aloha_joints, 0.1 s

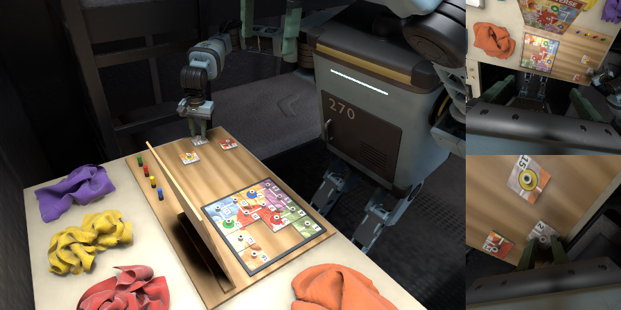R joints 99 78 -90 116 83 -81 -6, 400 -404 51, 0 0 -100, 70 -72 0, 28. L joints 149 0 -82 58 121 -115 68, 432 -19 479, 0 0 -100, 0 -100 0, 110. Torso joints 455. Base. Camera 786 416 637, -43 -67 -61, -84 54 1
[2.600, 0.000, -1.423, 1.010, 2.109, -2.013, 1.184, 1.00, 1.722, 1.356, -1.564, 2.022, 1.446, -1.412, -0.098, 0.26, 0.455, 0.000, 0.000, 0.000]

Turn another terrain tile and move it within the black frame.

[2.600, 0.000, -1.423, 1.010, 2.109, -2.013, 1.184, 1.00, 1.712, 1.354, -1.568, 2.018, 1.439, -1.400, -0.099, 0.26, 0.455, 0.000, 0.000, 0.000]
